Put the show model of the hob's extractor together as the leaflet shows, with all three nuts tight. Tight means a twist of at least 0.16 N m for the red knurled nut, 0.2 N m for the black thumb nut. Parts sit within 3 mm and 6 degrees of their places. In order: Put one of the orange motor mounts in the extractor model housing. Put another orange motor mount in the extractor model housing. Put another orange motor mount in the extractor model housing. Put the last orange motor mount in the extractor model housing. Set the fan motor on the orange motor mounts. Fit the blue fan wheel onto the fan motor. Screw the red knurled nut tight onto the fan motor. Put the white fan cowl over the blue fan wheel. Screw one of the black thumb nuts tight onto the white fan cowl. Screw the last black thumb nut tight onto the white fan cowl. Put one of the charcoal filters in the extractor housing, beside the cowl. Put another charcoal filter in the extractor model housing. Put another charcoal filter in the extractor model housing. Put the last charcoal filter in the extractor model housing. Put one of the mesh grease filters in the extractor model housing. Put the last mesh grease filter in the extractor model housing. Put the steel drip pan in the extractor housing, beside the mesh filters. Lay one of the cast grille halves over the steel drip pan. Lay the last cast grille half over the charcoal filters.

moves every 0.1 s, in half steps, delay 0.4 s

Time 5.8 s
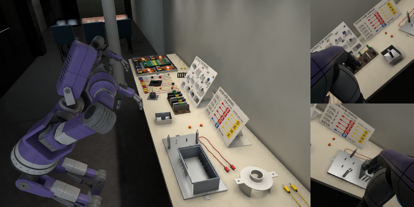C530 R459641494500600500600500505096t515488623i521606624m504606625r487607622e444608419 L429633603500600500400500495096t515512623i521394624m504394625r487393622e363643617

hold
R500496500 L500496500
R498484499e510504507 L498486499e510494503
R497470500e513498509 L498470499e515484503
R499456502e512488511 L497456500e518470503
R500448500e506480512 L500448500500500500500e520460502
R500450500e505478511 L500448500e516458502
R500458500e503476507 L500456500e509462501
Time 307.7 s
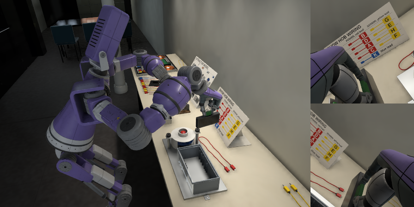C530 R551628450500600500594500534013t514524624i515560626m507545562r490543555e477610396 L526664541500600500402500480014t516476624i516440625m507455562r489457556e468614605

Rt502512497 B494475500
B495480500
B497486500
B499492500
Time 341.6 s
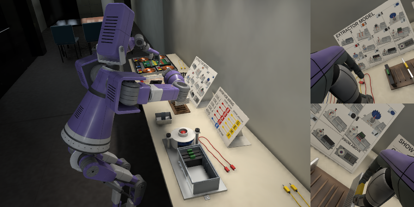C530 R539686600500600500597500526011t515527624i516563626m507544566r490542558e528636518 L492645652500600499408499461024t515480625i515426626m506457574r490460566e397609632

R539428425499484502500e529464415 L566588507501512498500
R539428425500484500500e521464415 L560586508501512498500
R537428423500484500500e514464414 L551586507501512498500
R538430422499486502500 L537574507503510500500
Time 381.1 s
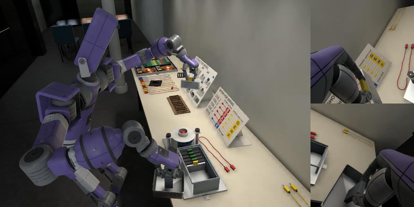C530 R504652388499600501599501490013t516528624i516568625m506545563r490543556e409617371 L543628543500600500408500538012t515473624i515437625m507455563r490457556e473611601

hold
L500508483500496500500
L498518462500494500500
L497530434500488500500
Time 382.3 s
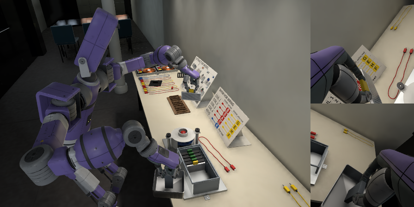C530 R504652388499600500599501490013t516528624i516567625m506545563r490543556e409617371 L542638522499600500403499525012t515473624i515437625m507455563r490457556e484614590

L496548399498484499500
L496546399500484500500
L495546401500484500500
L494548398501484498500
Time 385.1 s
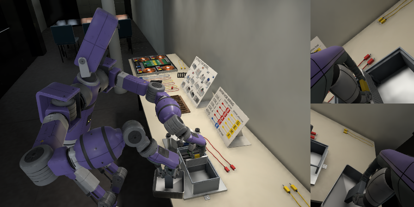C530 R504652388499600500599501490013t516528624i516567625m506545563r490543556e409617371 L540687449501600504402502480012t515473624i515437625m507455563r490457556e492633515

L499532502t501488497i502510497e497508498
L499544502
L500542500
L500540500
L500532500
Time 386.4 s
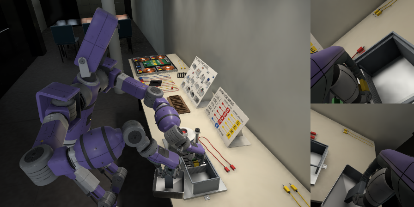C530 R504652388499600500599501490013t516528624i516567625m506545563r490543556e409617371 L540700449501600504402502480012t516473624i516436625m507455563r490457556e490639513

Lt500501500i500499500
Lt500501500i500499500
Lt500502500i500498500
Lt500503500i500498500
Lt500506500i500494500m500501502r500501502
Lt500506500m500501505r500501505
Lt500506501m500502507r500501505
Lt500505501m499501507r500501506
R502500501 L500498500m499500506r500501505
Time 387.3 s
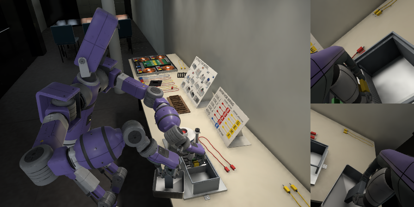C530 R504652388499600500599501490013t516528624i516567625m506545563r490543556e409617371 L540700449501600504402502480016t515475624i515433625m507455563r490457556e490639513

R511504513500498500500 L499484502502500501500r500501504
R522510528500494500500 L501464506502502501500
R538518547500492500500 L502448528500506500500t500498500r500500501
R549526559500490500500 L502442556500510500500t500497500
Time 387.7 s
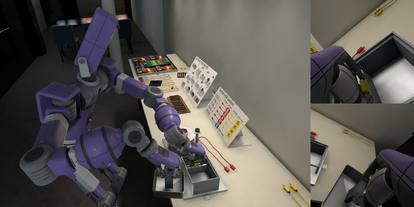C530 R504652388499600500599501490013t516528624i516567625m506545563r490543556e409617371 L540700449501600504402502480023t515480624i515428625m506457571r490459563e490639513

R559530572500486500500 L504434577499512502500t500497500e536468602
R562532576498486499500 L504432584499514502500m500500501e531462605
R560530574500486497500 L503430583499514502500
R562532576500486497500 L501426582499516502500
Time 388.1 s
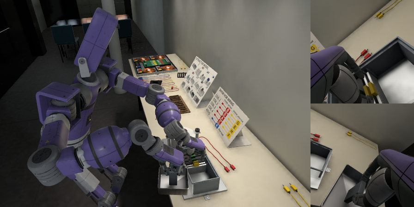C530 R510654395499600501600501494013t516528624i516567625m506545563r490543556e414618372 L540693452501600504402502483024t515481625i516428625m506457574r490460566e492637517

R562532576501488498500e569514537 L502428580499516502500
R563534577500488500500 L504426584500516503500
R563530577500488497500 L504428584500514503500
R560530574500488497500 L504428581499514502500e487460584
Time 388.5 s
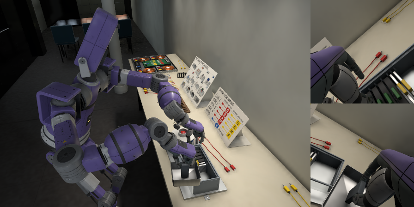C530 R522661410499600500600501504013t516528624i516567625m506545563r490543556e428622377 L541679469502600503400502492022t515479625i516428625m506457574r490460566e498630538

R553538567501488498500 L501428584499516502500e480460587
R541544549501490498500 L503430583499516502500e474464585
R524544529498492499500 L501434584502514501500e470470580
R509532511498494499500 L501434584500514500500e467472574
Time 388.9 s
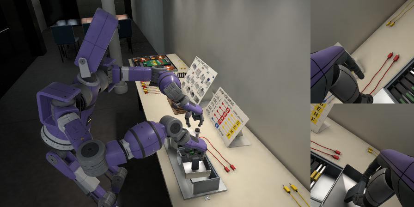C530 R535668425500600500599500513013t516528624i516567625m506545563r490543556e443626386 L541664485501600503400501503022t515479625i516428625m506457574r490460566e498624556

R502518501 L502434587499516502500e461472575
R500506500 L503436588499516502500
L503438588499514502500
L503438588499514502500
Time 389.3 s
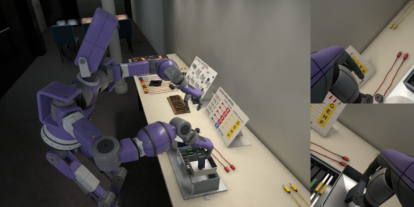C530 R543676434500600500598500520013t516528624i516567625m506545563r490543556e452630395 L542650503501600502401501514022t515479625i516428625m506457574r490460566e493617574

L503438588499514502500
L503440588500514500500
L503450586500514500500
L503464578502516501500
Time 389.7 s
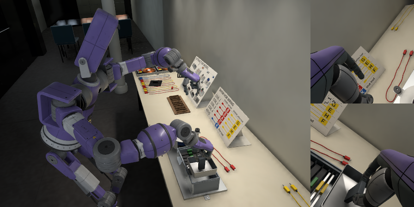C530 R543678434500600500598500520013t516528624i516567625m506545563r490543556e452631395 L542637521501600501403501525022t515479625i516428625m506457574r490460566e485612589

L502492553500512503500
L501516523499508502500
L499520504
hold
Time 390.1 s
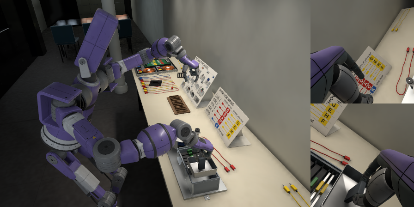C530 R543678434500600500598500520013t516528624i516567625m506545563r490543556e452631395 L543626538501600500406500535022t515479625i516428625m506457574r490460566e477609598

L500502500
hold
hold
hold
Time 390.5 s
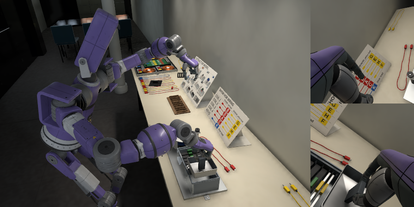C530 R543678434500600500598500520013t516528624i516567625m506545563r490543556e452631395 L543627543500600500408500540022t515479625i516428625m506457574r490460566e473610601

R499508502
R498518503501500498500
R499530502
R500532500
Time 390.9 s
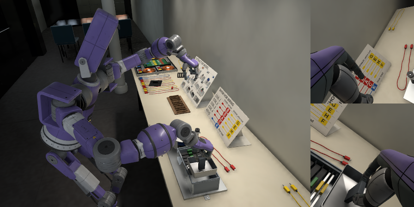C530 R543678434500600500598500520013t516528624i516567625m506545563r490543556e452631395 L543628543500600500408500539022t515479625i516428625m506457574r490460566e473610601

R500528500
R499522502
R500516500
R500516500
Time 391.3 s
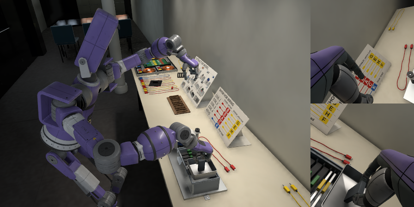C530 R543682435501600501598499520013t516528624i516567625m506545563r490543556e452633395 L543628543500600500408500539022t515479625i516428625m506457574r490460566e473610601

hold
hold
hold
hold
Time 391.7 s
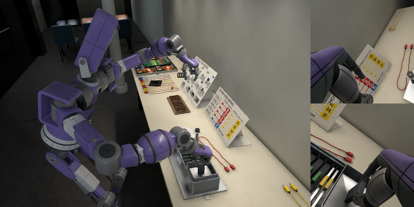C530 R543687435501600501598499520013t516528624i516567625m506545563r490543556e451635396 L543628543500600500408500539022t515479625i516428625m506457574r490460566e473610601

hold
R500514500
R500530500
R500544500e501510508
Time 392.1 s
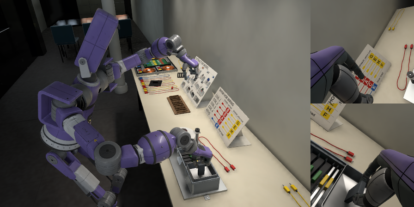C530 R543688435501600501598499520013t516528624i516567625m506545563r490543556e451636396 L543628543500600500408500539022t515479625i516428625m506457574r490460566e473610601

R500544500e499514509
R500538500e501512508
R498534499e501516508
R500520500498500499500
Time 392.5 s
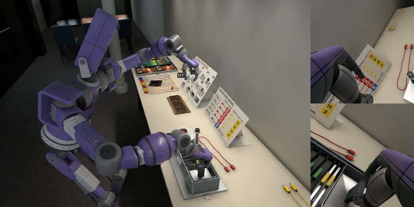C530 R543692435501600501598499520013t516528624i516567625m506545563r490543556e451637397 L543628543500600500408500539022t515479625i516428625m506457574r490460566e473610601

R500512500
R500506500
hold
L500500500
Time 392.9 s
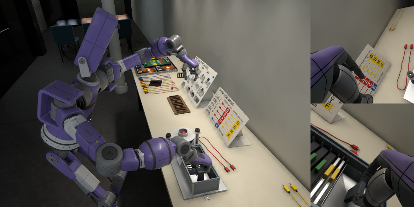C530 R543700435500600500598499520013t516528625i516567625m506545563r490543556e451640398 L543627543500600500408500539022t515479625i516428625m506457574r490460566e473610601

hold
R500500500
hold
hold
hold
R500498500
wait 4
R500500500t500508498i500492498
Rt500499500i500501500
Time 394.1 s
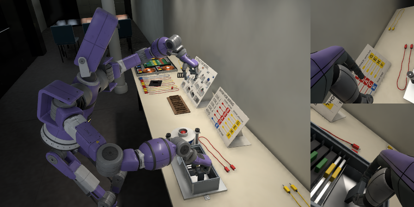C530 R543700435501600500598499520014t516527625i515567625m506545563r490543556e451641399 L543628543500600500408500539022t515479625i516428625m506457574r490460566e473610601

hold
Rt500499500i500501500
Rt500498500i500502500
Rt500497500i500503500
Rt500494500i500505500m500499505r500498504
Rt500496500i500502500m500499506r500497506
Rm500500507r500498507
Rm500500506r500499505
R500490500m500500505r500500504
R499472502i499500500
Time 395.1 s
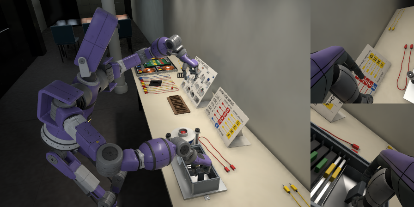C530 R543700435501600500598499520022t516521625i516573625m506544565r490542558e451641399 L543628543500600500408500539022t515479625i516428625m506457574r490460566e473610601

R485452507500494500500
R461440517499484502500m500500501
R435438525500476503500
R417446534502472501500
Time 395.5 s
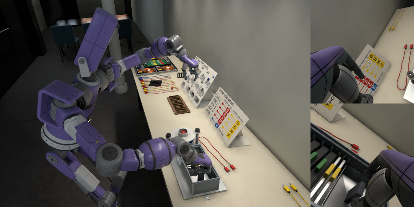C530 R543699435501600500598499520023t516520625i516573625m506544573r490540565e451641399 L543628543500600500408500539022t515479625i516428625m506457574r490460566e473610601

R408456540502470501500e457478457
R403464544500468503500e459478461
R401466543500468503500e460480467
R399472541500470503500e460484469
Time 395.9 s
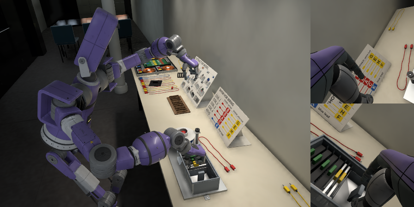C530 R534688439500600500595500531023t516520625i515573625m506543574r490540566e448636393 L543628543500600500408500539022t515479625i516428625m506457574r490460566e473610601

R401470543500470503500t499500500
R401474543500470503500
R400472544500470503500
R398474543500470503500
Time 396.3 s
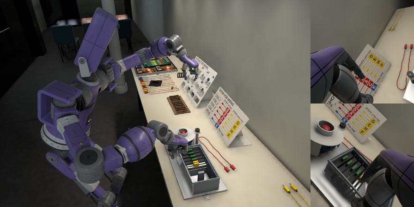C530 R514680447501600500586500551023t516520625i515573625m506543574r490540566e439632385 L543627543500600500408500539022t515479625i516428625m506457574r490460566e473610601

R404482542500470503500
R413494536502472501500
R437510526502476501500
R465524515500482503500
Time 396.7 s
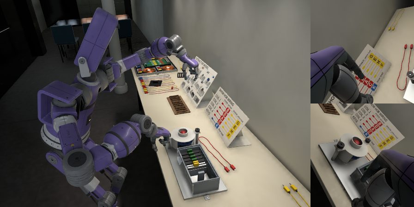C530 R494674456500600499574500568023t515520625i515573625m506543574r490540566e432630380 L543627543500600500408500539022t515479625i516428625m506457574r490460566e473610601

R488524506500488503500
R499514502
hold
hold
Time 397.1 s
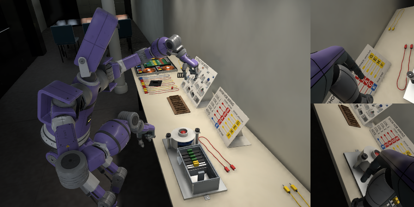C530 R478674462500600500560500580023t515520625i515573625m506543574r490540566e427630378 L543627543500600500408500539022t515479625i516428625m506457574r490460566e473610601

hold
Rt500499500i500502500m500500501
Rt500491501i501511502m499501513
Rt500480501i502521501m498517537
Rt500473499i505525499m499540546
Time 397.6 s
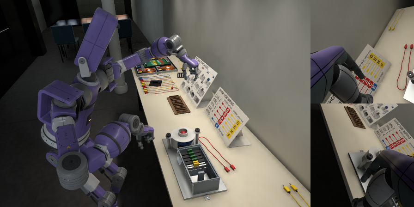C530 R478676463499600500557501582023t515520625i515573625m506543574r490540566e427631378 L543628543500600500408500539022t515479625i516428625m506457574r490460566e473610601

Rt501477497i504519497m499554533
Ri506511497m502542514
Rm502526502
Ri503502500
hold
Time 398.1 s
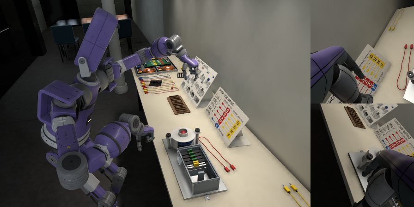C530 R478676463499600500557500582061t515501626i517595627m504560612r490540566e427631378 L543628543500600500408500539022t515479625i516428625m506457574r490460566e473610601

Li499500500
Lt500503500i500495501m500500504
Lt499513502i502486502m499496522
Lt500524500i506474500m498473542
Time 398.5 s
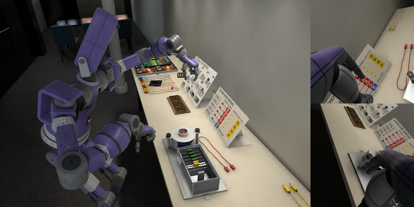C530 R478676463499600500557500582096t516488623i523606624m506605626r490540566e427631378 L543628543500600500408500539022t515479625i516428625m506457574r490460566e473610601

Lt500527497i504476498m499448543
Lt500520496i505483497m501448525
Lt500511498i504492498m502463507
hold
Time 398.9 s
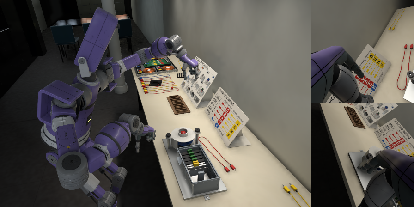C530 R478676463499600500557500582096t516488623i523606624m506606626r490540566e427631378 L543628543500600500408500539030t515484626i516421627m506457582r490460566e473610601

hold
Lm500498500
hold
B500502501
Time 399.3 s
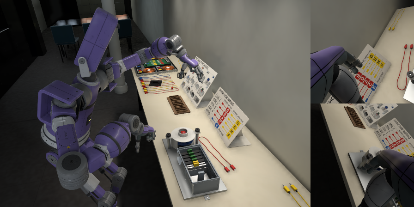C530 R478676463499600500557500582096t516488623i523606624m506606626r490540566e427631378 L543628543500600500408500539096t515511623i522396624m506400626r490460566e473610601

B500504502
B500507502
B501509503
B501511504
B501513505
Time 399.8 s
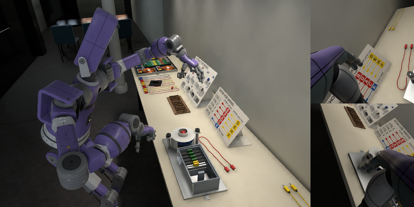C530 R478676463499600500557500582096t516488623i523606624m506606626r490540566e427631379 L543627544500600500408500539096t515512623i524395624m506394625r490460566e473610602

B500515506
B500517507
B501519508
B501521508
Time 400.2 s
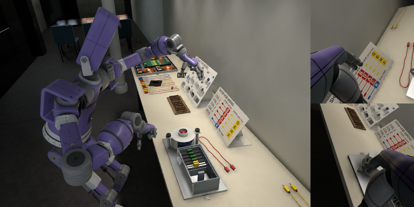C530 R480676467499600500556500583096t516488623i523606624m506606626r490540566e429631382 L544628549500600500408500538096t515512623i524395624m506394625r490460566e473610606

B501524509
B501525510
B501527511
B501529511
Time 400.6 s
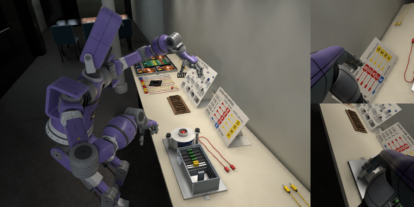C530 R482676476499600500555500584096t516488623i523606624m506606626r490540566e433631389 L545627559500600500407500536096t515512623i524395624m506394625r490460566e473610614

B501531511
B501532512
B501534513
B502535514
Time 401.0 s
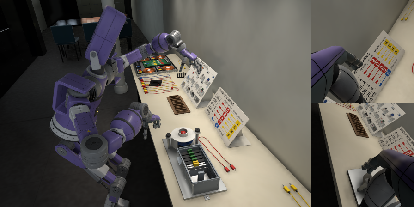C530 R486676489499600500552500585096t516488623i523606624m506606626r490540566e439631400 L546627573500600500406500534096t515512623i524395624m506394625r490460566e472610625

B502536514
B501537515
B501539515
B501539515
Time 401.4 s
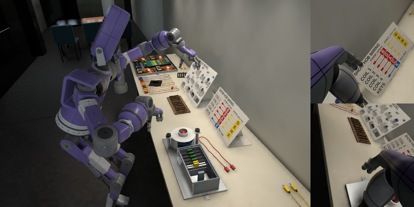C530 R490676505499600500549500587096t516488623i523606624m506606626r490540566e446631414 L547627591500600500405500531096t515512623i524395624m506394625r490460566e472610641

B502540516
B502541516
B502543516
B501543516
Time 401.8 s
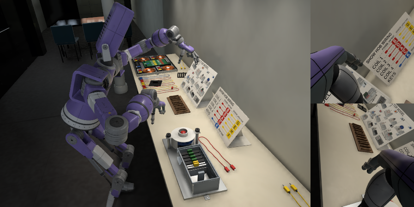C530 R494676526499600500545501589096t516488623i523606624m506606626r490540566e456631436 L547627615500600500403500526096t515512623i524395624m506394625r490460566e470610663

B501543517
B501542517
B501543517
B501543517
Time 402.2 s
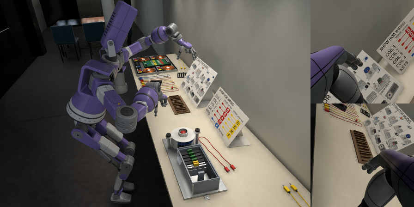C530 R497676545499600500541500591096t516488623i523606624m506606626r490540566e462631450 L547628636500600500402500522096t515512623i524395624m506394625r490460566e468610678

B502543517
B502543517
B502543516
B501543516
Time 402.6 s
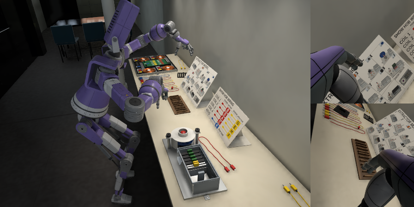C530 R500676567499600500537501593096t516488623i523606624m506606626r490540566e469631471 L545628660500600500402500517096t515512623i524395624m506394625r490460566e464610698

B501542516
B501541516
B502540516
B502539515
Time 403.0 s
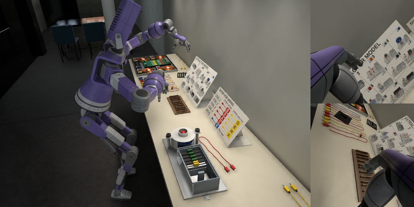C530 R501676589499600500533501595096t516488623i523606624m506606626r490540566e475631491 L542628684500600500401500513096t515512623i524395624m506394625r490460566e459610718

B501539515
B501537514
B501537515
B501535514
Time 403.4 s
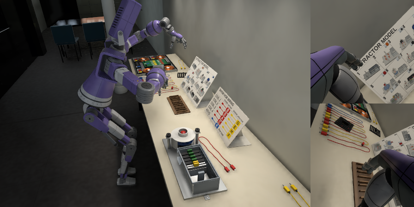C530 R502676610499600500528501596096t516488623i523606624m506606626r490540566e480631511 L538628707500600500400500508096t515512623i524395624m506394625r490460566e454610737

B501534513
B502532512
B502531512
B501529512
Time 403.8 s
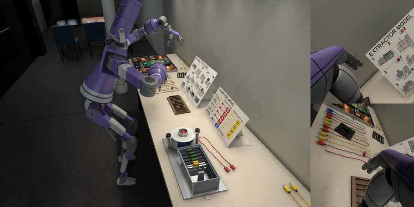C530 R501676631499600500524501597096t516488623i523606624m506606626r490540566e484631534 L533628730500600500400500503096t515512623i524395624m506394625r490460566e446610759

B501527511
B501526510
B501524509
B501522508
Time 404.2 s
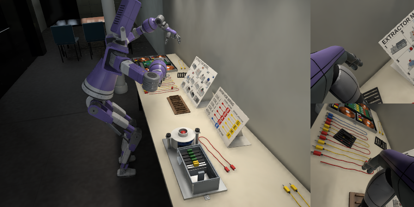C530 R500676645499600500521501598096t516488623i523606624m506606626r490540566e486631546 L529628745500600500400500500096t515512623i524395624m506394625r490460566e442610770

B501520508
B501518507
B500516506
B500513505
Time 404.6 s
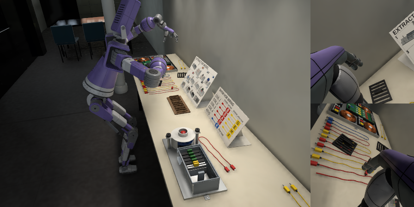C530 R499676658499600500518501598096t516488623i523606624m506606626r490540566e488631559 L525628759500600500400500498096t515512623i524395624m506394625r490460566e437610781

B500511504
B501509504
B501508503
B500505502
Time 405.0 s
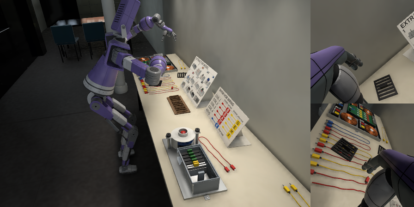C530 R498676668499600500516501599096t516488623i523606624m506606626r490540566e489631570 L522628769500600500400500496096t515512623i524395624m506394625r490460566e433610791

hold
hold
hold
hold
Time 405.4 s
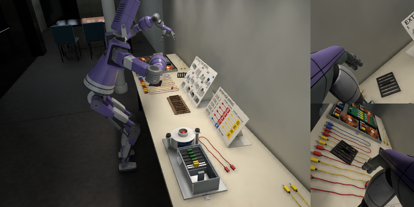C530 R498676672499600500515501599096t516488623i523606624m506606626r490540566e489631573 L521628773500600500400500495096t515512623i524395624m506394625r490460566e432610793

hold
hold
hold
hold
